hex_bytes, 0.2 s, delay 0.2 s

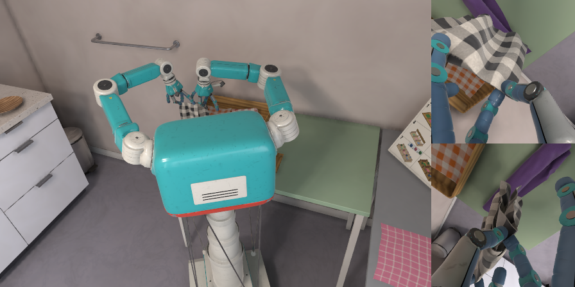R -130 848 1380, -10 97 20, -54 11 -83, 0, tips 0 -2 122, 75 0 122, 0 8 123, -75 0 122. L -248 846 1404, 21 97 12, -41 20 -89, 0, tips 0 6 123, 75 0 122, 0 -6 123, -76 0 122. Base. Camera 1095, -6 62 78, 100 9 0

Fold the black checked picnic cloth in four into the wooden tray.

800800800800800800FFF800800800800800800800800800800800800800800800800800800FFF8008008008008008008008008008008008008E081D772
